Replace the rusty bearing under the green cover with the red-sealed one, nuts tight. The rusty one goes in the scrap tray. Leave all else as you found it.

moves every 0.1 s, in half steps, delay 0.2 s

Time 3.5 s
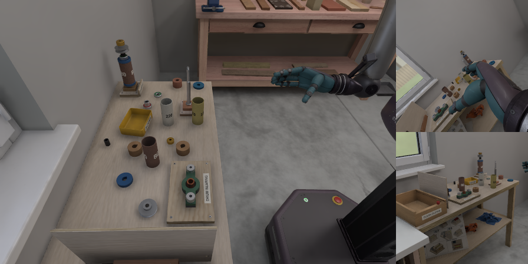C544 R569596394416514447445484582096t515488623i521606624m504606625r487607622l472604602e631512418

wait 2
Ri501500500r500489501l500498501
Ri502500500m501500500r500458494l502476507
Ri502500500m502500500r502437467l506446496
Rm502500500r503450447l507439468
Rr502477457l505462455
Rl501489465
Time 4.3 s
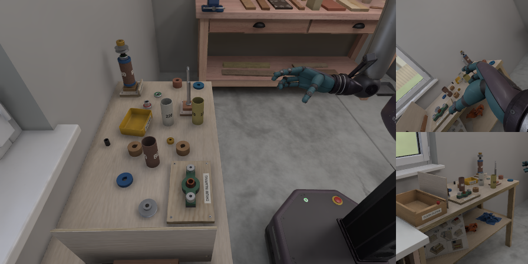C544 R569596394416514447445484582096t515488623i523605624m505606625r488550602l476562605e631512418

Rl500500486
Rr500500498l500501494
Rr500500498
R496500501504502499500r500500498
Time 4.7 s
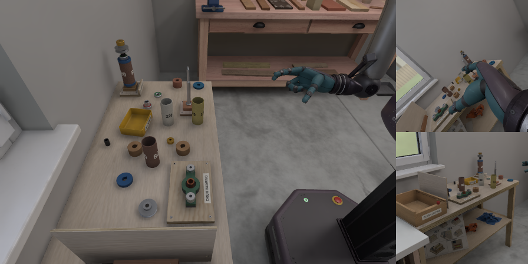C544 R569596394416514447445484582096t515488623i523606624m506606625r490539570l478538563e631512418

R491504506507502496500r500500498
R482506512513504495500
R473510518519506492500r500500498
R464510524526510488500r500501499
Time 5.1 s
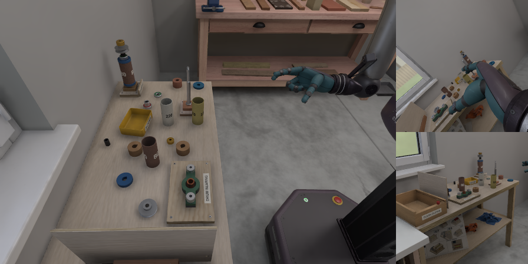C544 R568597394416516448446483582096t515488623i523606624m506606625r490539568l478539560e631511418

R455512530532512487500r500501499
R448512534537514484500e455480479
R441514539543516481500e446478475
R435512540546518478500
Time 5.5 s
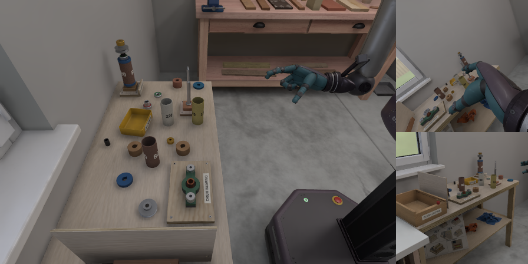C544 R562599399415528455449474582096t515488623i523606624m506606625r490540566l478539560e626509416

R430510544548520476500
R425506541550520475500
R422504539551520473500
R419500534551520469500e439468452
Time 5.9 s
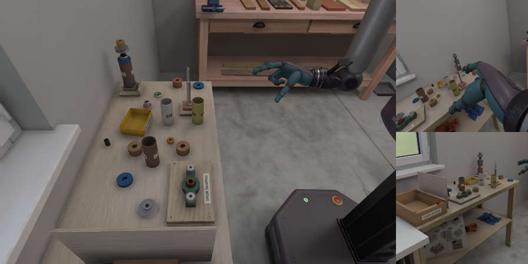C544 R552602406416547472452460578096t515488623i523606624m506606625r490540566l478539560e617505411

R418496526550520467500e439466445
R420492517548520465500e442464441
R421490503545520464500e441464435
R424488488539518463500e444464430
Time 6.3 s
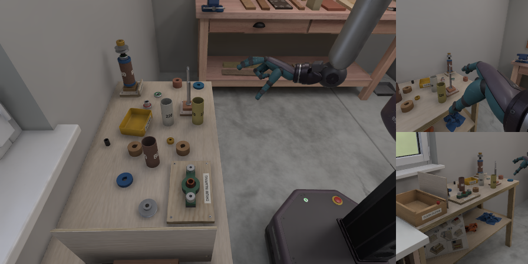C544 R539603413424564497452447570096t515488623i523606624m506606625r490540566l478539560e607500403

R427486473534516460500e447462425
R433486455528512459500e453462422
R439486435524510458500e458462419
R446488417518506457500e464464418
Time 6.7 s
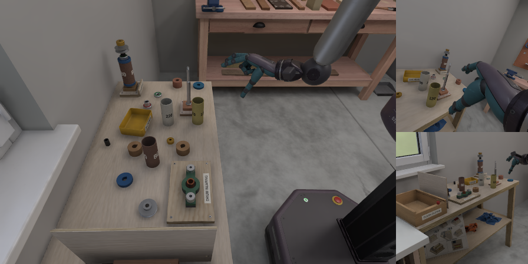C544 R528602412439577518447443563096t515488623i523606624m506606625r490540566l478539560e598494392

R452490400512500459500e470466418
R459492382505496458500e477466419
R467494366500492459500e483468420
R473492352496488462500e489470420
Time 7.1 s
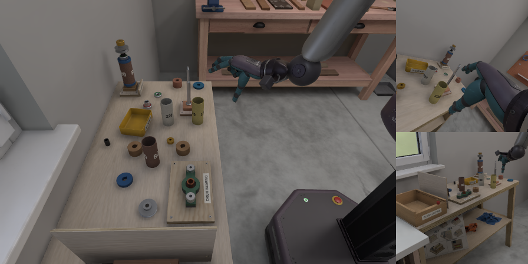C544 R519600400458587528436450559096t515488623i523606624m506606625r490540566l478539560e593488379

R483494342492482463500e494472426
R492492336489478466500e500472431
R498492335487476468500
R505490333486474470500
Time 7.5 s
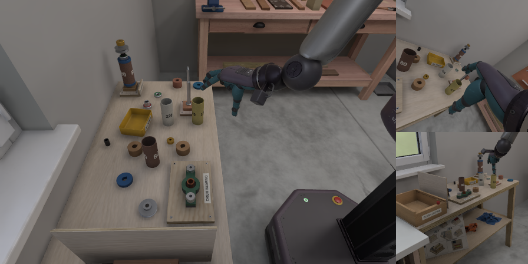C544 R515600377476594524424466555096t515488623i523606624m506606625r490540566l478539560e592484367

R511490338484474475500
R516486343483472477500
R520486355484474481500e513484456
R523484366484474483500e514484460
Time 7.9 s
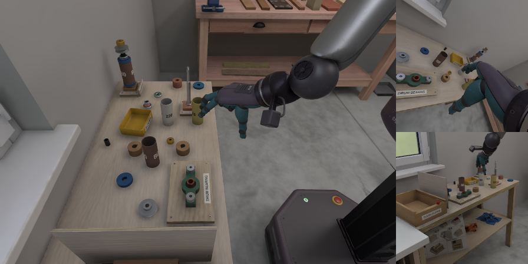C544 R516599350488598514413483545096t515488623i523606624m506606625r490540566l478539560e593480358

R524484382486476484500e513486465
R524486399487480488500e511488473
R521488418490482492500e508492480
R517490437491486494500e507494484
